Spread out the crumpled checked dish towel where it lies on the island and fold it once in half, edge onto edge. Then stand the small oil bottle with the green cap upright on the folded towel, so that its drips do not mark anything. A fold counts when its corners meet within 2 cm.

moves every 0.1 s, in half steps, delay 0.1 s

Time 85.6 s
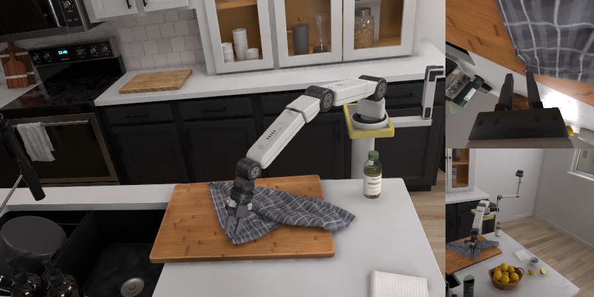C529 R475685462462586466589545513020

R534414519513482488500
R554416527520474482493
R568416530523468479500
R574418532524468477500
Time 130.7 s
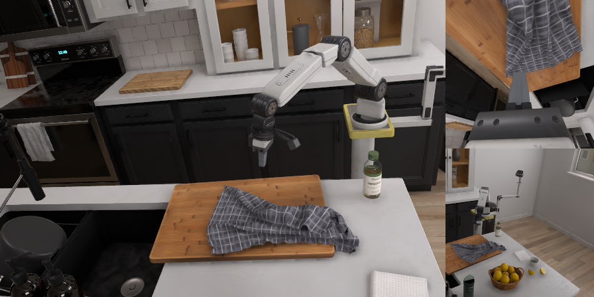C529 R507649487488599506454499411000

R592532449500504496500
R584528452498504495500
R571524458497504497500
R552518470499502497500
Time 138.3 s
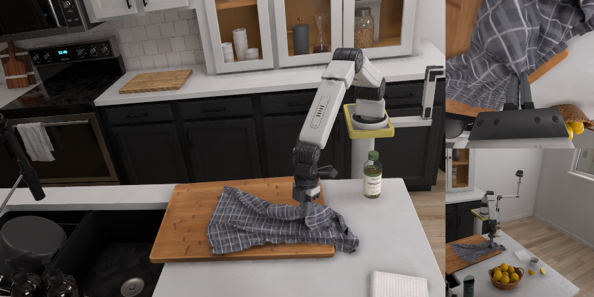C529 R531678464492599493561500421003

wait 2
R500500500
hold
R499496502
R504486508501504498500
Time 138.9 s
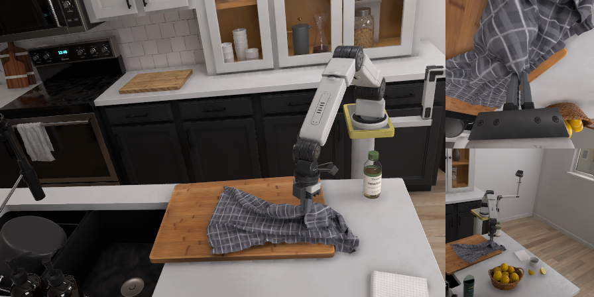C529 R531677464492599494561500421003

R507470515501508498500
R513450528503514497500
R518436543505520493500
R524432560505524491500
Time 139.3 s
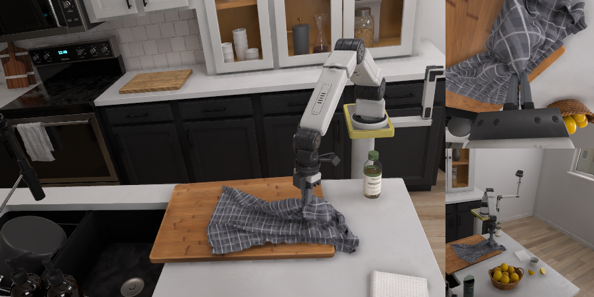C529 R534667470494600496553500415003

R530434575503524493500
R531446578502524494500
R527460572504520495500
R520474555504514495500
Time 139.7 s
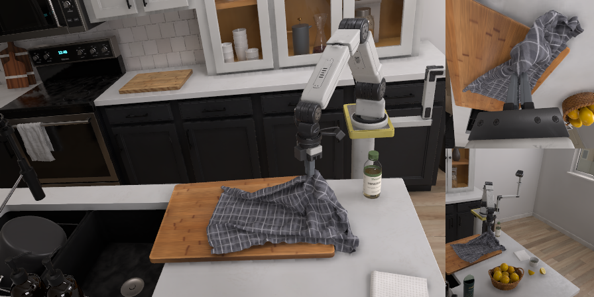C529 R540655486498600499538500408003

R514484537501510496500
R506492517
hold
R500500500
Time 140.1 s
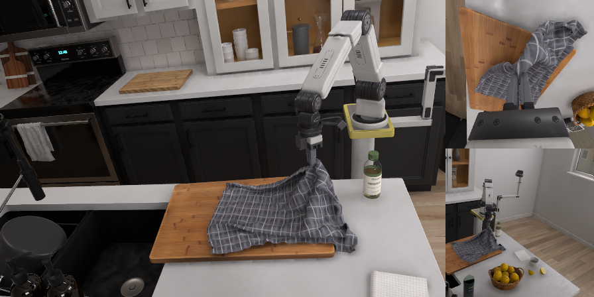C529 R542653491500600499534499406003

hold
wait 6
R506506513499498502500
R515512527499496504500
R526522546498494506500
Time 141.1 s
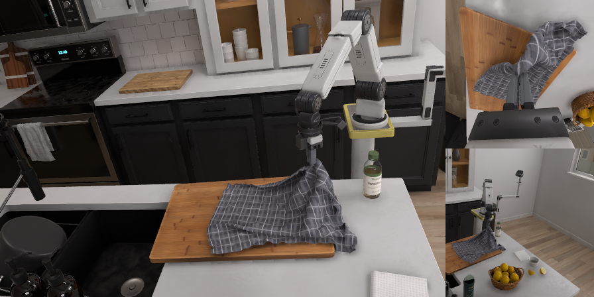C529 R543654493499600499535500406003

R532530563497490507500
R537542573497488509500
R540552577496486511500
R538564574496488511500
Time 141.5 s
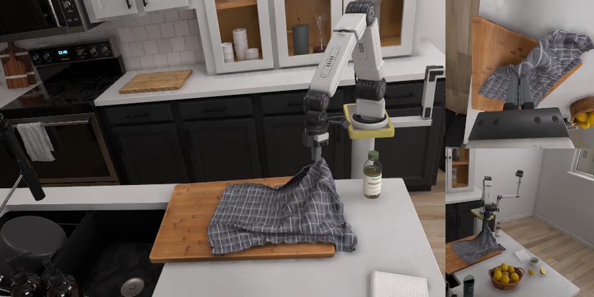C529 R550662506493600496542500409003

R533572566494490511500
R527574553495490509500
R521572542497492509500
R514568531497494507500
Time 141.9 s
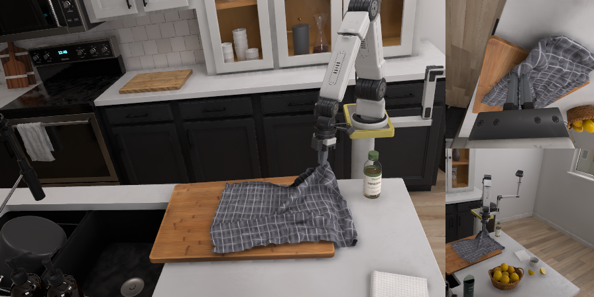C529 R556677519486599492549500413003

R511560521496494505500
R508548514
R505536510499496502500
R502520505
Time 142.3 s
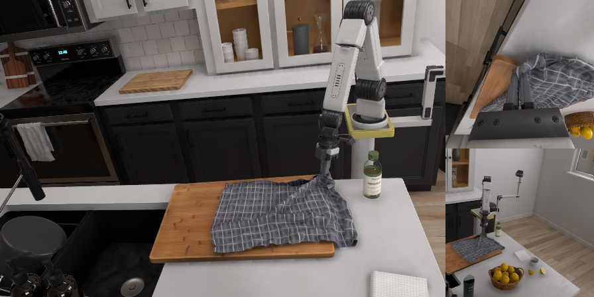C529 R558689523483598489552500415003

hold
hold
hold
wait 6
R500504500500500500524
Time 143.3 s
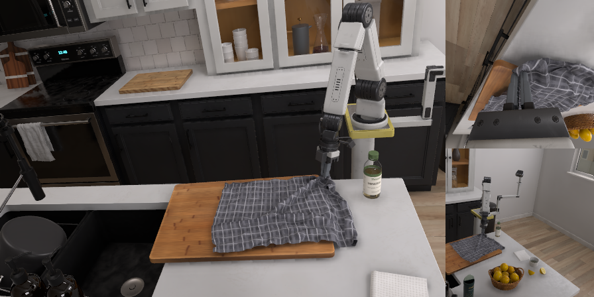C529 R559690524483598489553500415003

R500504500500500500528
R498490499501502496500
R499470497505506493508
R500450489509510486500
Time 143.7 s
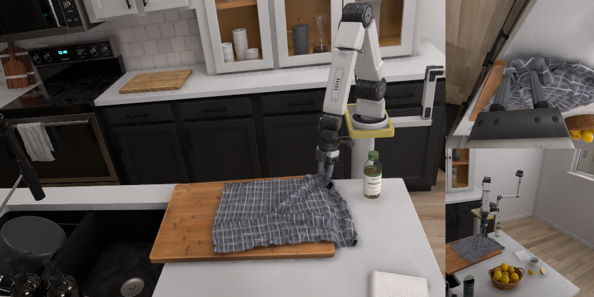C529 R558689524484598490552500415036

R498442482512512479500
R499450480510510478500
R500464483509508482500
R502482490506506489500
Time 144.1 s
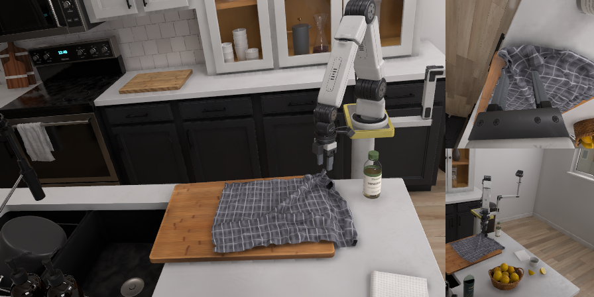C529 R558677520499600499545500411036

hold
hold
hold
R494502498500508500503
R489504496500516500500
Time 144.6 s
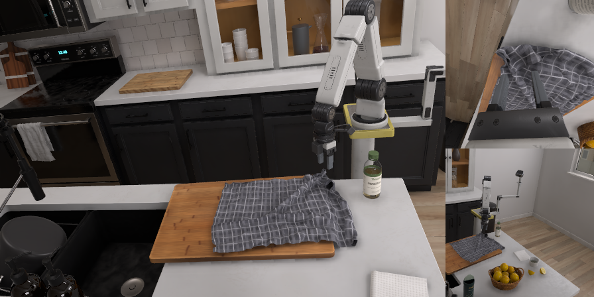C529 R558677519500600500542500409039

R484506492499528502500
R480508490499536502500
R478508490500538500500
R480506490500536500503
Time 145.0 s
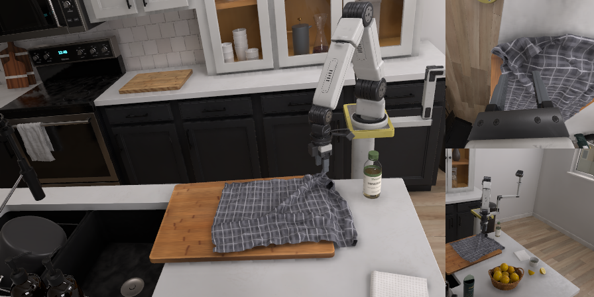C529 R555678518500600500523500403039

R486506493500530500500
R489504494500520500500
R494502498500510500500
hold
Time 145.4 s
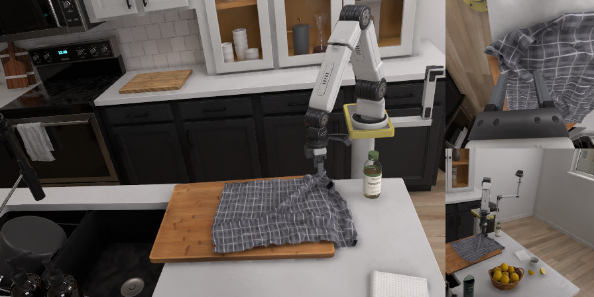C529 R552679516500600500503500400042

hold
R503506497498504493494
R509516493499510485484
R515528489500514477500
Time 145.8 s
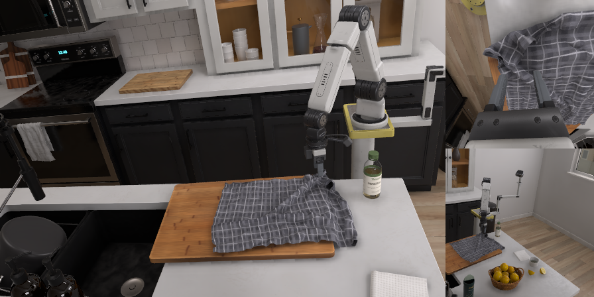C529 R552680516504600499501499400032

R522538487499518474500
R527546491500512483500
R528550493
R520544497
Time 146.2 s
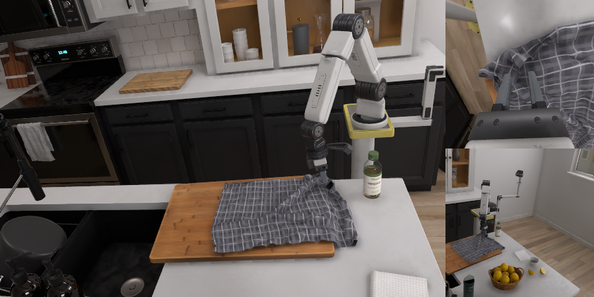C529 R557689514517598499491500400026

R509530499500500500490
R503516499498498499500
R502506501498496499489
R500500500500500500500
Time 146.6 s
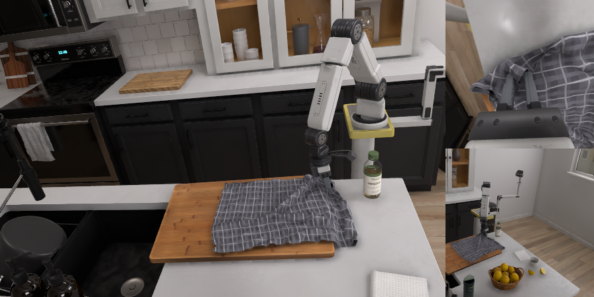C529 R559695513518598498492500400008

R500498500500502500495
R500500500499500502500
R500500500500498500500
R500500500500500500500
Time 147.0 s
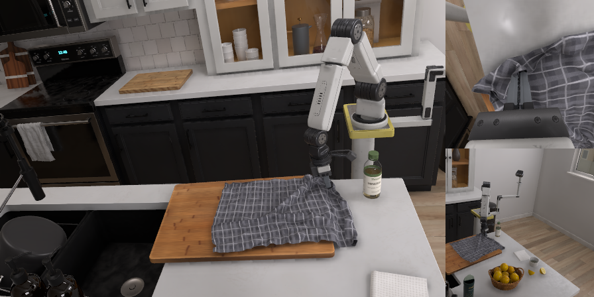C529 R559695513517598498492499400002

R500500500500502500500
R500500500500500500500
R500500500500498500500
hold
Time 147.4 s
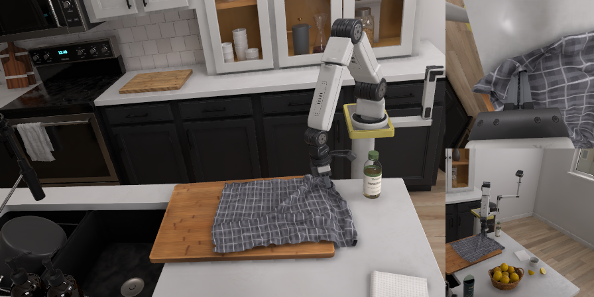C529 R559694513518598498492500400002

R500498500502504501500
R500490500501508503500
R501478498500512506500
R503466499501518509500
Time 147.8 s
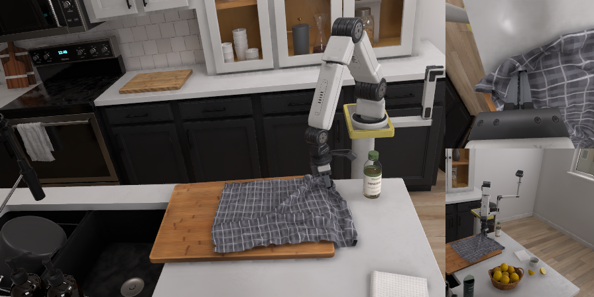C529 R559693513516599498488500401002

R503460499503520510500
R500466500502518507500
R500476500502512507500
R500486500500506504500
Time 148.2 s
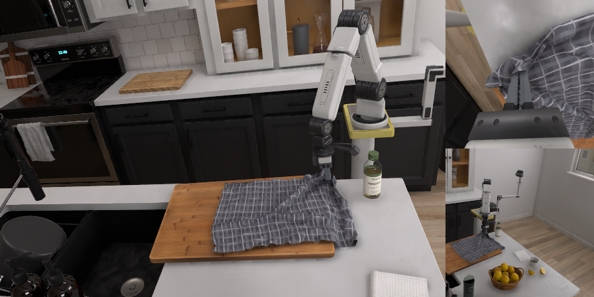C529 R559686513510599497475500403002

hold
hold
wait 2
R503498499501510496500
R506496500502520494500
